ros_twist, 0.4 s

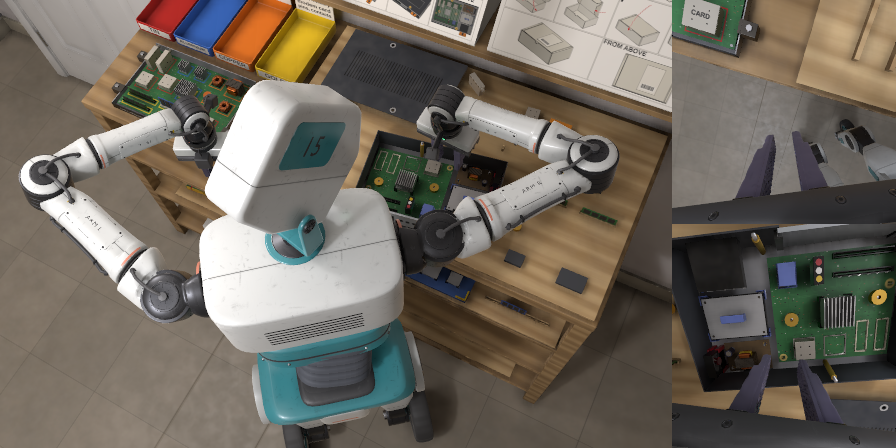R 364 -359 76, 9 -9 -99, 70 71 0, 40. L 421 170 107, -1 0 -100, -25 -97 0, 26. Base. Camera -433 -78 1448, 45 1 -89, -18 -98 -10

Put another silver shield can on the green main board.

right_twist: {linear: {x: -0.021, y: -0.071, z: 0.035}, angular: {x: 0.17, y: 0.13, z: -0.67}}
right_gripper: {position: 0.043}
left_twist: {linear: {x: 0.000, y: 0.000, z: 0.000}, angular: {x: 0.00, y: 0.00, z: 0.00}}
left_gripper: {position: 0.026}
cmd_vel: {linear: {x: 0.000, y: 0.000}, angular: {z: 0.000}}
